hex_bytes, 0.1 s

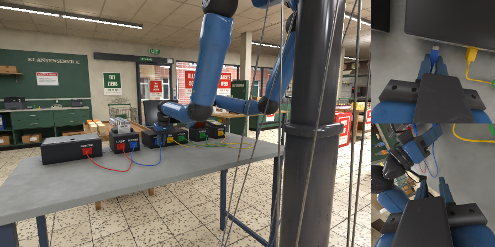R 2 165 1091, -71 57 -40, 50 82 28, 28. L -146 278 1120, -16 94 30, 87 0 48, 16. Base. Camera 320, 0 15 99, 100 1 0

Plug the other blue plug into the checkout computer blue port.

800800800800800800B4381C80480C8187FB7F9FFF800800800
